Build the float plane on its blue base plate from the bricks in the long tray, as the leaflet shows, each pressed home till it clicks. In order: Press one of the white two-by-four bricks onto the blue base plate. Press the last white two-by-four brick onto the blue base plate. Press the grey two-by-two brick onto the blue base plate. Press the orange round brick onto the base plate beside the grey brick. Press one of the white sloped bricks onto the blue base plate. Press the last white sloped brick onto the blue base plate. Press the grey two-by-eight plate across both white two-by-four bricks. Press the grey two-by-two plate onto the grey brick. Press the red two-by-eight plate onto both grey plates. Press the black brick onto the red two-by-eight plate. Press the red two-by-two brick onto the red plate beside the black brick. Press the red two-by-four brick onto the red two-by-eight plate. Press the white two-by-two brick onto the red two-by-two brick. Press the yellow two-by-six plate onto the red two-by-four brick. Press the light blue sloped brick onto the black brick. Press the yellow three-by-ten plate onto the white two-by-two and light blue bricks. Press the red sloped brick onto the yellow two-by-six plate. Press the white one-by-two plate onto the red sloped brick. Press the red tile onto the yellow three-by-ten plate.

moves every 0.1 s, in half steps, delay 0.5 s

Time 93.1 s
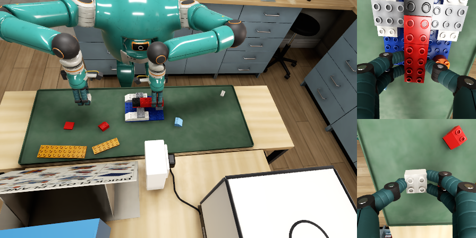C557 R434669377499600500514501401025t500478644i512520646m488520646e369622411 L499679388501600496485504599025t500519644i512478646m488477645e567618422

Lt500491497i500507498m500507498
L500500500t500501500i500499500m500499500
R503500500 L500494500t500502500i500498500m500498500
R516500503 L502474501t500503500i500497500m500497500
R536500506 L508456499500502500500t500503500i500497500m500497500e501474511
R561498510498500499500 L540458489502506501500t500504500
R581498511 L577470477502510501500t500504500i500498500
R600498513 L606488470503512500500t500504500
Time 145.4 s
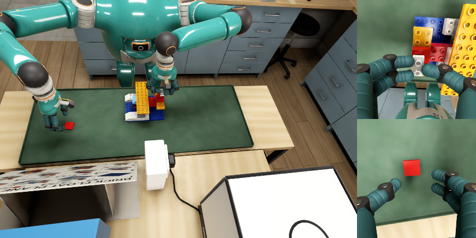C557 R416678356500600500495500400044t500469645i512530647m488530647e366628411 L506668388500600500401500486009t500515630i512489631m488489631e569608428

R502534504500498500500t500515495i500489497m500489497
R502524501t500505499i500495499m500496499 L500500500
R500512500t500512496i500490497m500490497
Rt500493503i500504502m500503502
Ri500506502m500504502
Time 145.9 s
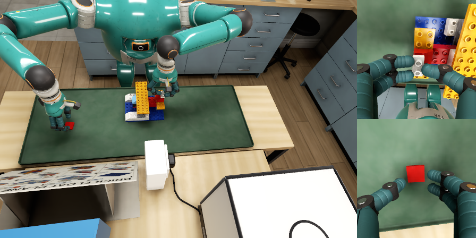C557 R418685358498600501498501400029t500477646i512523647m488523647e366630410 L506670388499600501401499486009t500515630i512489631m488489631e570609427

R500502500i500509503
Rt500503501i500500502m500500502
R500506497m500498501 L500504500
R500508497500500503500t500506500i500497501m500497501 L500508500
Rt500504499i500499500m500498500 L498506499
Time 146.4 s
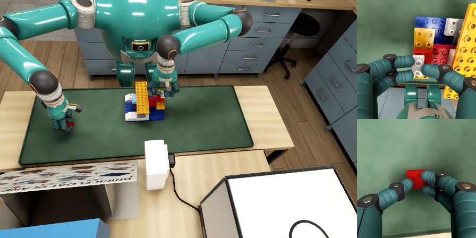C557 R418688358499600500498500400018t500481645i512516645m488517645e366631410 L506670388499600501401499486009t500515630i512489631m488489631e570609427

Rt500512495i500492498m500492498 L497502497
Rt500519491i500486495m500486495 L498502496
Rt500514494i500491497m500491497 L501502496
R498502499t500505498i500498500m500498499 L504502498
Rt500488505i500508504m500508504
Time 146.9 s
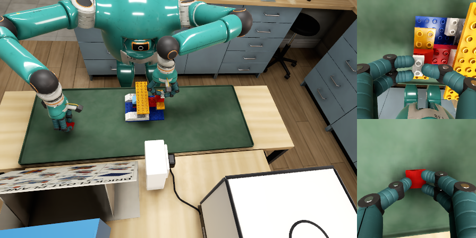C557 R418688358498600499498499400012t500485646i512515646m488514646e366631410 L506671388499600501401499486009t500515630i512489631m488489631e570610427

L502500501
Ri500508504m500507503 L499500502
Ri500508503m500507502
Ri500508503m500507502 L498500499
Ri500508503m500507502
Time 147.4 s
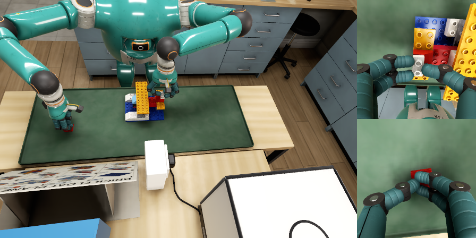C557 R418688358497600500498500400000t500494642i512506643m488507644e366631410 L506671388499600501401499486009t500516630i512489631m488489631e570610427

Ri500508503m500506502
Ri500508503
Ri500509503m500505502
hold
hold
Ri500508503
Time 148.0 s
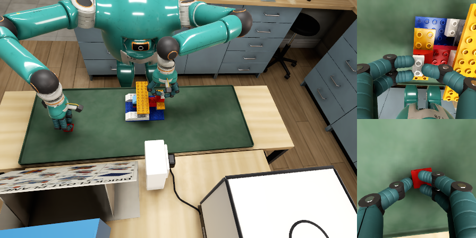C557 R418688358498600500498500400010t500485646i512512646m488513646e366631410 L506671388499600501401499486009t500515630i512489631m488489631e570610427

hold
Ri500508503m500504502 L498502496
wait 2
Rt500496500i500512502m500508501 L498508499
Rt500493500i500517502m500512501 L498514499
Ri500517502m500513501 L500518497
R500506497i500515501m500510500 L500518497
R498506496m500507500 L500520497
R498502496i500507501m500504500 L500518497
R500490497i500494500m500502501 L501512498
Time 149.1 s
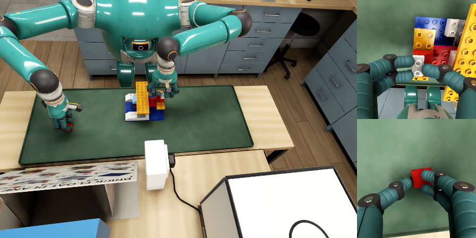C557 R418687358498600500498500400019t500482646i512518647m488518647e366631410 L506672388499600501401499486009t500515630i512489631m488489631e570610427

R500478497i500490499m500500501 L501506498
R500470497m500495500e504482501 L500504497
R500468500i500495499m500494499
R500480500
hold
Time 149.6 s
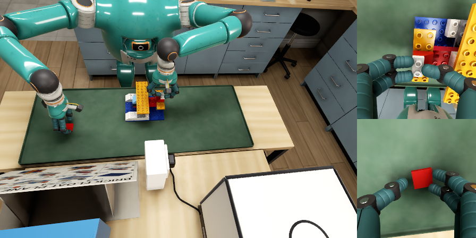C557 R418687358497600500498500400033t500478646i512531648m488527647e366631410 L506672388499600501401499486010t500515629i512489630m488489630e570611427

Ri500499500
hold
R501502498 Lt500494497i500505498m500505498
R499516492498492499500 L500504500t500498499i500502499m500502499
R500532484500484497500 L501502498t500501500i500499500m500499500
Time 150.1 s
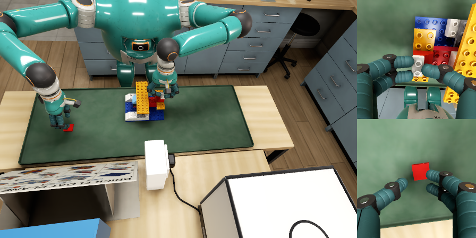C557 R418681358497600500498500400026t500478646i512522647m488522647e367628410 L506672388499600501401499486010t500515630i512489631m488489631e570611427

R499538489500486497500 L500500497t500502500i500498500m500498500
R501532496 L498496499t500504500i500496500m500496500
R500518500500498500500 L499472502t500505500i500495500m500495500
L509448502t500511500i500487500m500487500
L542442505t500516502i500481503m500481503e525476530
L578450511t500517508i500480508m500480508e551482546
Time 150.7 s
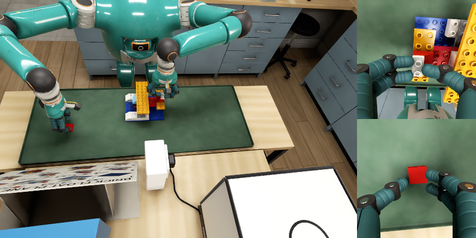C557 R418686356499600500506500400026t500478646i512521647m488522647e367631410 L506672388499600501401499486011t500516630i512488630m488488631e570611427

L606460518498500499500t500511506e570494559
L620470520t500505504e575504566
L619476518e568510565
L607476517e556512561
L588482515e541510548
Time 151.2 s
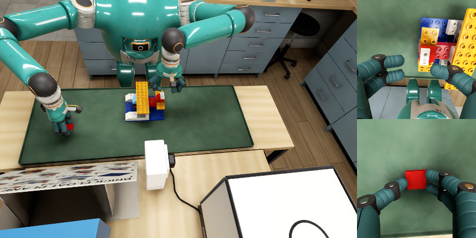C557 R418688356499600500507500400026t500478646i512521647m488522647e367631409 L514661389499600501401499486047t500533633i512469634m488469634e575606433

L565486511
L535492505t500501500
hold
hold
hold
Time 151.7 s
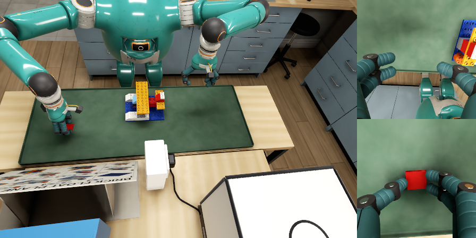C557 R418688356499600500507500400026t500478646i512521647m488522647e367632409 L544654394499600500401499486058t500538637i512463638m488463639e592609449

R499500502500498500500t500504500i500495500m500496500 L500500500
R499502502499498502500t500505500m500495500
Rt500505500i500499500m500495500
Rt500506498i500495498m500496499
R500502500i500494498
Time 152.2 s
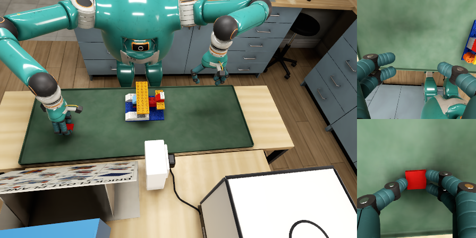C557 R418688356499600500507500400026t500478646i512521647m488522647e367631409 L548653394500600500401500486059t500539637i512463638m488463639e594609452

Rt500507497i500493498m500495498
hold
Rt500504499i500495499m500496499
Rt500505499i500495499m500496499
Rt500506498i500494498m500495498
